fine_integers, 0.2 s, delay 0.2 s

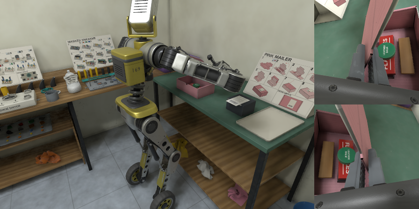R 476 -73 164, 32 84 -44, 87 -7 50, 8. L 490 96 164, 17 -88 -43, -87 7 -49, 8. Base. Camera -533 -935 642, 49 72 -48, 81 -59 -6
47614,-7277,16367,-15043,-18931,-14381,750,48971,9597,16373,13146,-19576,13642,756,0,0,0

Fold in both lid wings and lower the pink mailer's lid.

44394,-7066,13336,-12882,-21493,-18449,0,45733,9959,13328,10778,-21759,17857,29,13,-10,-5
